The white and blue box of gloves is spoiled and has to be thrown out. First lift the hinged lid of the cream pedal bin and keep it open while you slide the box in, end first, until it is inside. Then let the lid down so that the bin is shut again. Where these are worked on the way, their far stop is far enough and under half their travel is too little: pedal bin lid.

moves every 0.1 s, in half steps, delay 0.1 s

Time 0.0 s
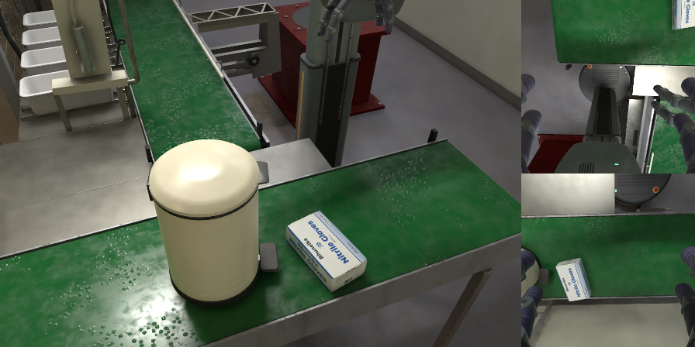C542 R560620526500600500593500536151t522413676i522587676m478587676r478413676e465545573 L616577528500600500407500464151t522588676i522412676m478412676r478588676e687530605

hold
R499504494504492501500
R498510484509478505500
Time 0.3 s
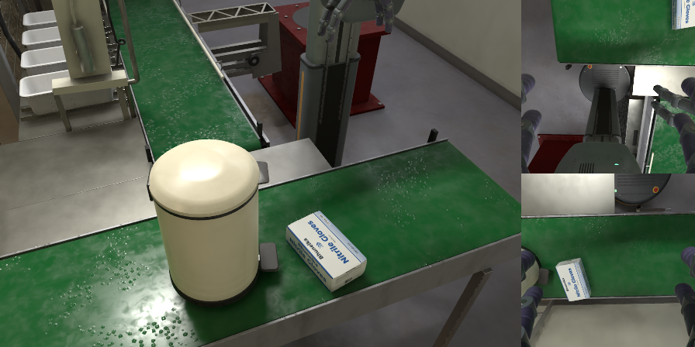C542 R560620526500600500593500537151t522413676i522587676m478587676r478413676e465545573 L616577528500600500407500464151t522588676i522412676m478412676r478588676e687530605

R495514476515464508500
R494516469520454511500
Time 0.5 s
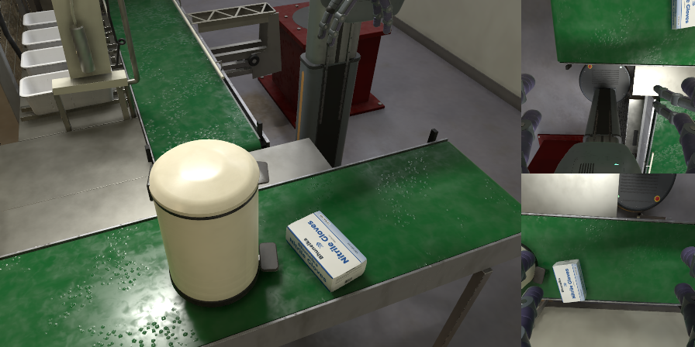C542 R560621524497600505588500547151t522413676i522587676m478587676r478413676e467544571 L616577528500600500407500464151t522588676i522412676m478412676r478588676e687530605

R491514467522450511500
R488510469523448509500
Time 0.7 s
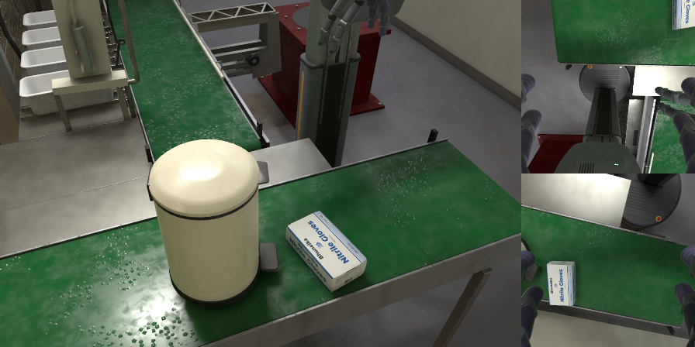C542 R558623521491599512578499562151t522413676i522587676m478587676r478413676e471543565 L616577528500600500407500464151t522588676i522412676m478412676r478588676e687530605

R482506470523446509500
R478502469521446507500
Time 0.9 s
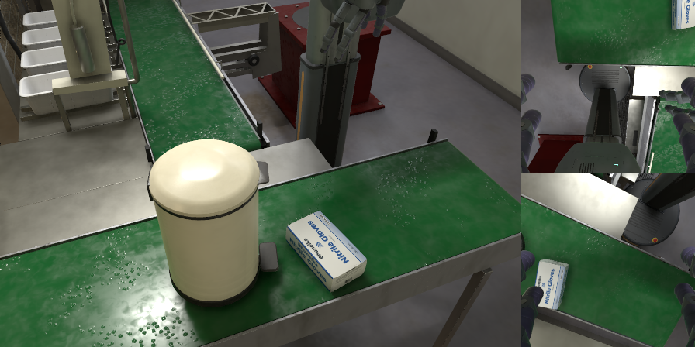C542 R557624518485597519564495576151t522413676i522587676m478587676r478413676e475542560 L616577528500600500407500464151t522588676i522412676m478412676r478588676e687530605

R473500467521446505500
R469498464521446505500
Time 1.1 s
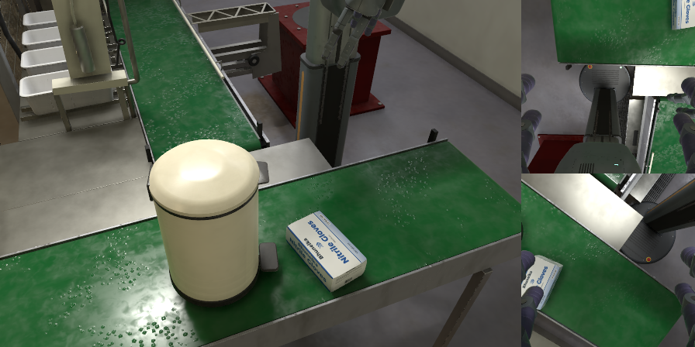C542 R554624514479595523547489587151t522413676i522587676m478587676r478413676e478542555 L616577528500600500407500464151t522588676i522412676m478412676r478588676e687530605

R466498456521446505500
R461502449519446504500
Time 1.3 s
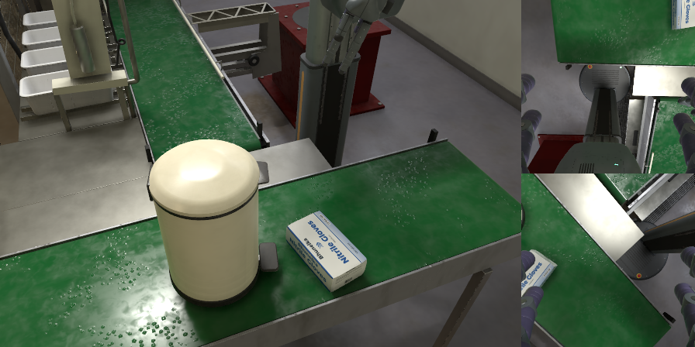C542 R550624510472592526529482594151t522413676i522587676m478587676r478413676e481542552 L616577528500600500407500464151t522588676i522412676m478412676r478588676e687530605

R458506441519446504500
R457510435517448504500e516514472
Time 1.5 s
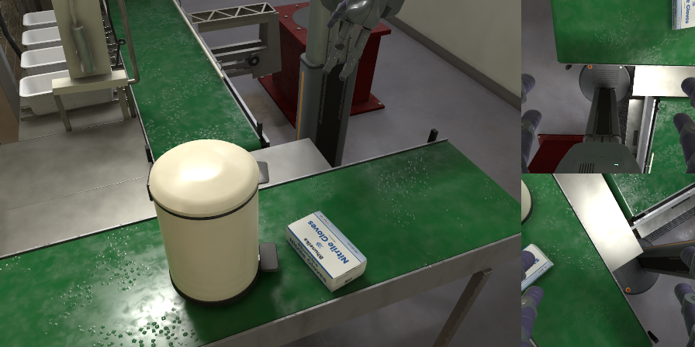C542 R545624504466590527509475596151t522413676i522587676m478587676r478413676e483543549 L616577528500600500407500464151t522588676i522412676m478412676r478588676e687530605

R456516427516448502500
R455524419514448502500
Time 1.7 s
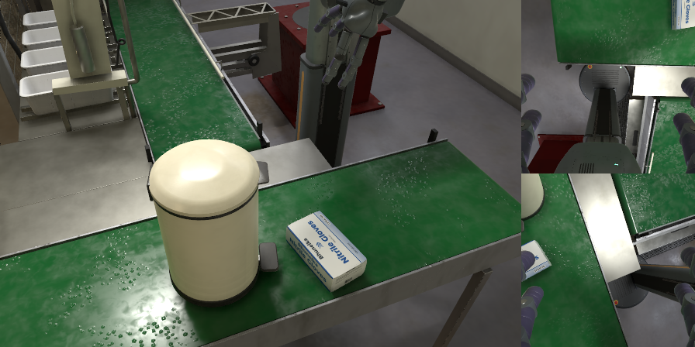C542 R540625497460588526490468594151t522413676i522587676m478587676r478413676e485544546 L616577528500600500407500464151t522588676i522412676m478412676r478588676e687530605

R456532411512450502500
R457538405510448503500
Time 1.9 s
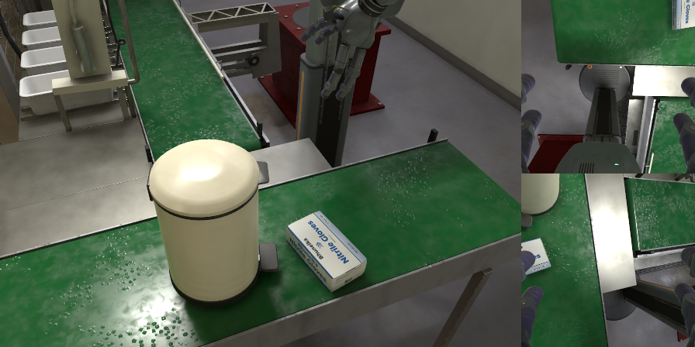C542 R535628488456587523472462588151t522413676i522587676m478587676r478413676e487546543 L616577528500600500407500464151t522588676i522412676m478412676r478588676e687530605

R456544399510448503500
R457548395508448503500
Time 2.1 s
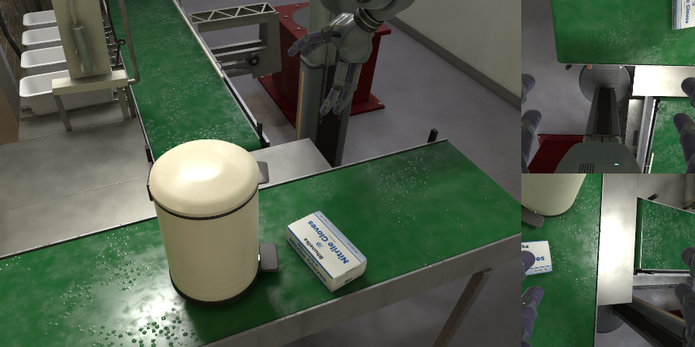C542 R530632477451585519456458579151t522413676i522587676m478587676r478413676e490547539 L616577528500600500407500464151t522588676i522412676m478412676r478588676e687530605

R459552395508450503500
R461554394506452503500
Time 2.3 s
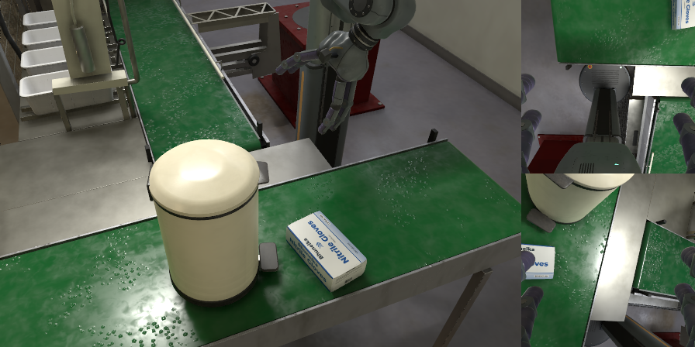C542 R525638465447584513443454568151t522413676i522587676m478587676r478413676e493549535 L616577528500600500407500464151t522588676i522412676m478412676r478588676e687530605

R464554398504454501500
R467552404504456501500
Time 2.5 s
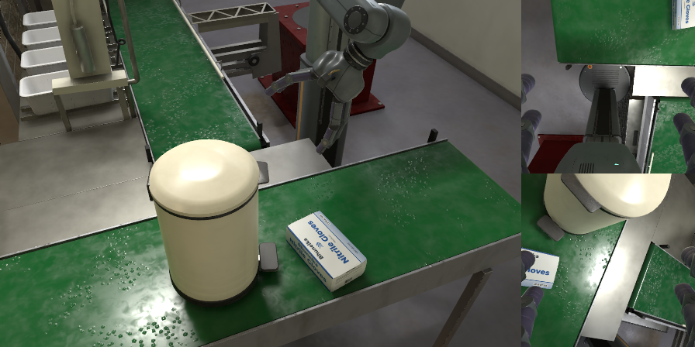C542 R520644454445583507433450555151t522413676i522587676m478587676r478413676e497552531 L616577528500600500407500464151t522588676i522412676m478412676r478588676e687530605

R473546417502462502500
R481538432500470500500
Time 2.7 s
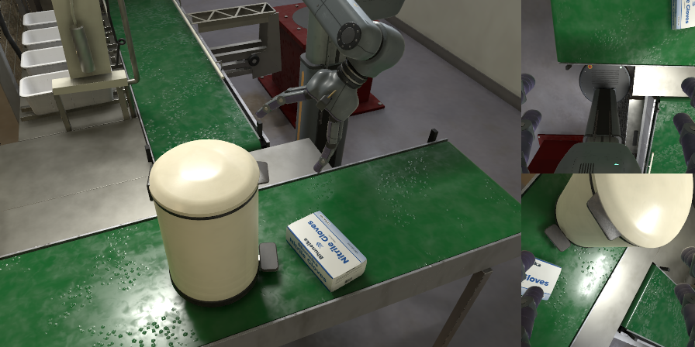C542 R516649444444583501425449542151t522413676i522587676m478587676r478413676e499556527 L616577528500600500407500464151t522588676i522412676m478412676r478588676e687530605

R488522457500480500500
R496508482
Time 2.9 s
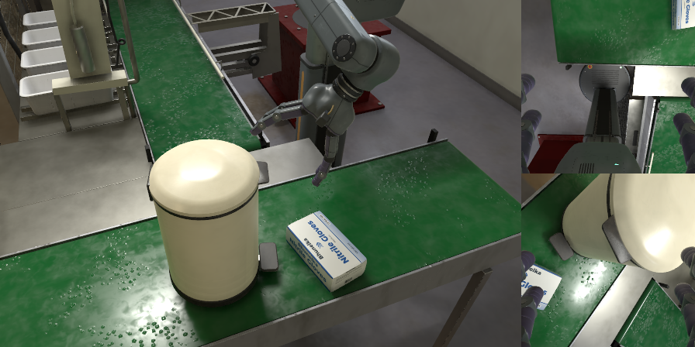C542 R514653437444583497422448534151t522413676i522587676m478587676r478413676e501559525 L616577528500600500407500464151t522588676i522412676m478412676r478588676e687530605

hold
hold
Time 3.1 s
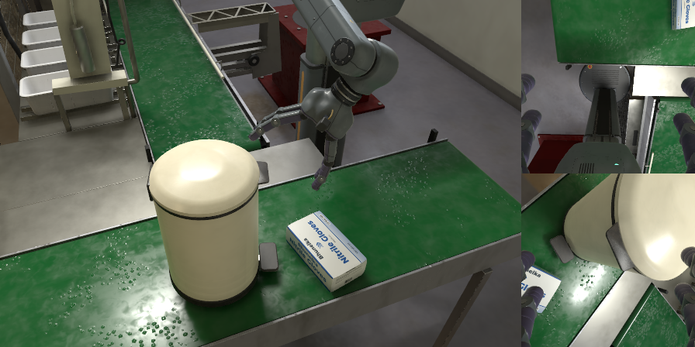C542 R514654436444583496421448532151t522413676i522587676m478587676r478413676e502560524 L616577528500600500407500464151t522588676i522412676m478412676r478588676e687530605

hold
hold
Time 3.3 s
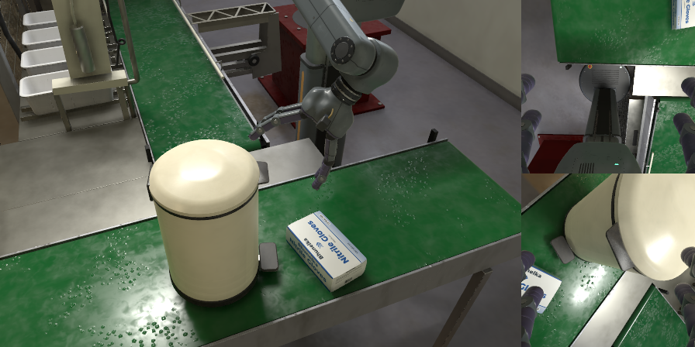C542 R514653436444583495421448533151t522413676i522587676m478587676r478413676e502559524 L616577528500600500407500464151t522588676i522412676m478412676r478588676e687530605

Rt500502501i500499500m500499500r500501500 L500500500
Rt500524509i500491504m500491504r500509504
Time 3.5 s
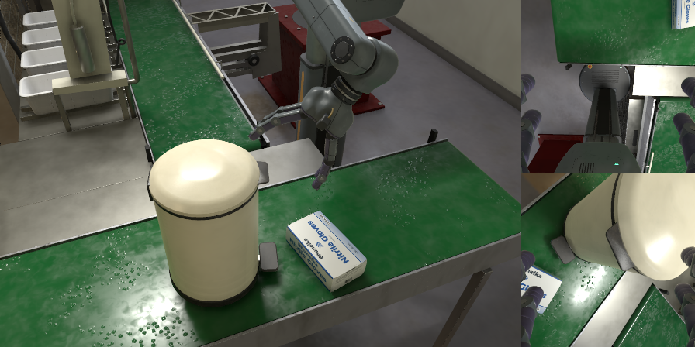C542 R514653436444583495421448533151t522413676i522587676m478587676r478413676e502559524 L616577528500600500407500464151t522588676i522412676m478412676r478588676e687530605

Rt500563512i500464511m500464511r500536511
Rt500597500i500440512m500440512r500560512
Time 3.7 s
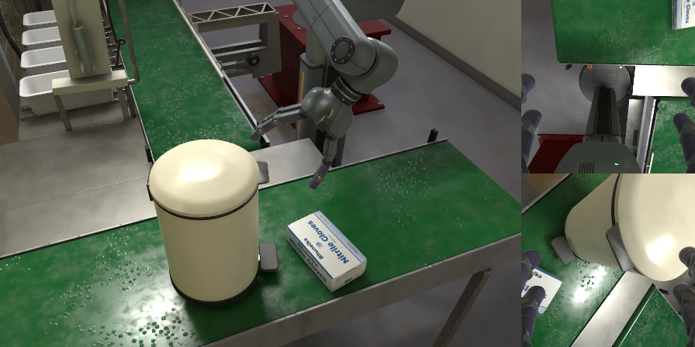C542 R514654436444583495421448533138t522426682i522583678m478583678r478417678e502559524 L616577528500600500407500464151t522588676i522412676m478412676r478588676e687530605

Rt500612471i500438507m500438507r500562507
Rt500576469i500459501m500459501r500541501
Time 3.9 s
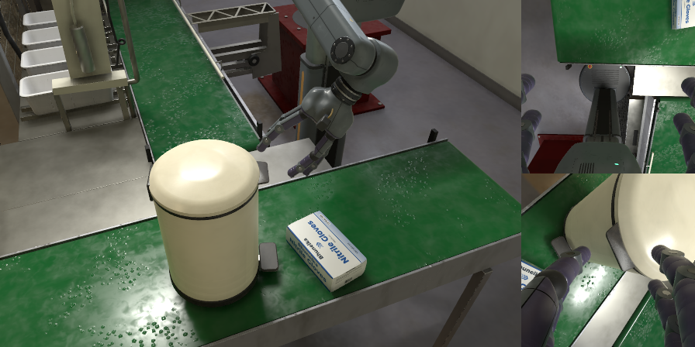C542 R514653436444583495421448533037t522491686i522547688m478547688r478453688e502559524 L616577528500600500407500464151t522588676i522412676m478412676r478588676e687530605

Rt500537478i500482499m500482499r500518499
Rt500515490i500483499m500495499r500505499
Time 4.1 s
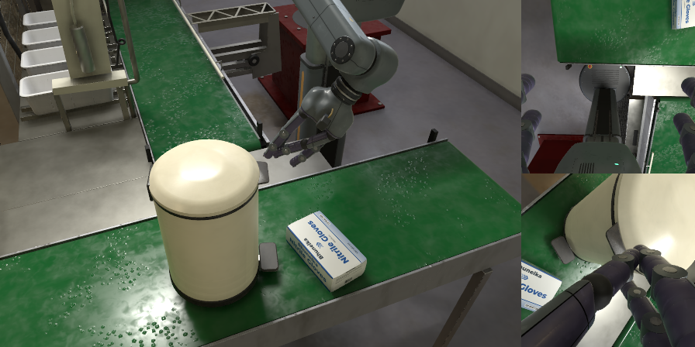C542 R514653436444583495421448533000t522526673i522538689m478521688r478479688e502559524 L616577528500600500407500464151t522588676i522412676m478412676r478588676e687530605

Rt496509493i500476495m500494496r500506496
Rt489495499i500471480m500489480r500511480
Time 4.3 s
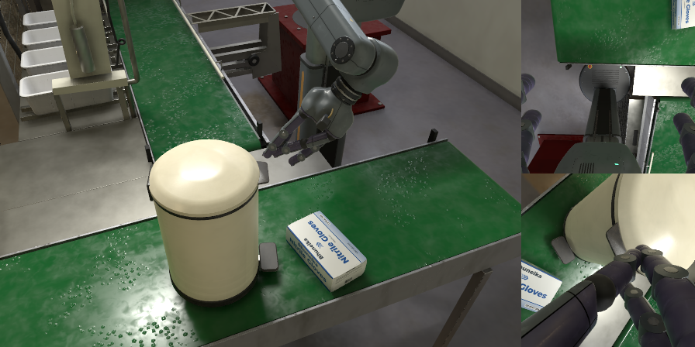C542 R514653436444583495421448533000t522527673i522539689m478518687r478482687e502559524 L616577528500600500407500464151t522588676i522412676m478412676r478588676e687530605

Rt483480502i500474456m500493457r500507457
Rt482478501i500481446m500501449r500499449
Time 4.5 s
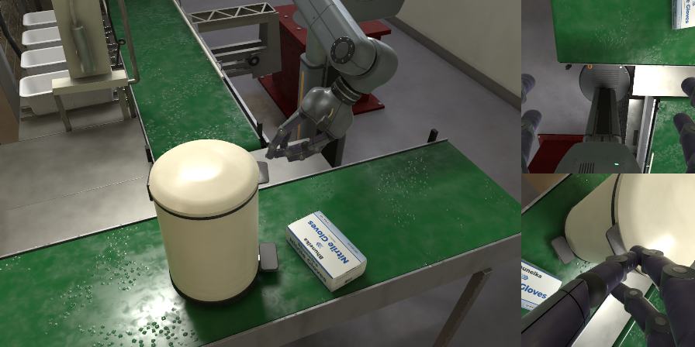C542 R514653436444583495421448533000t516523674i522531683m478508677r478492677e502559524 L616577528500600500407500464151t522588676i522412676m478412676r478588676e687530605

Rt490481502i500488458m500503465r500497465
Rt494489500m500503481r500497481
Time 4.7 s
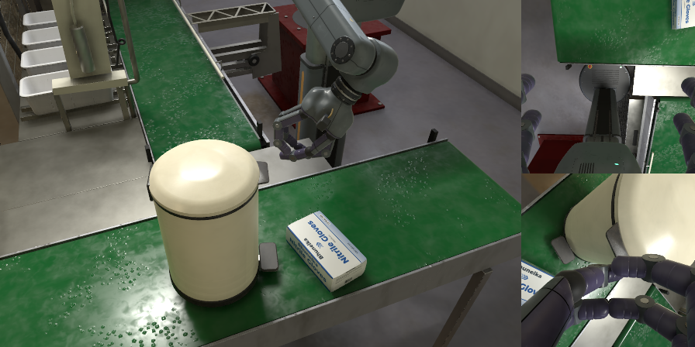C542 R514653436444583495421448533000t504506675i522511643m478509642r478491642e502559524 L616577528500600500407500464151t522588676i522412676m478412676r478588676e687530605

Ri500503496
Rt499498500i500500495m500503496r500497496
